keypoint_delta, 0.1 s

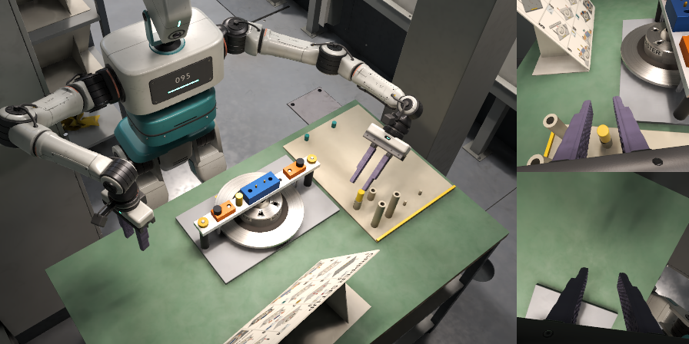R -266 1200 707, 0 100 0, -77 0 64, 45. L 340 1272 949, -51 65 -57, -75 0 66, 31. Base. Camera 1414, 3 79 61, 100 -3 0

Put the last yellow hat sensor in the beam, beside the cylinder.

R500500500 L512513505501499498502500500 B500500500
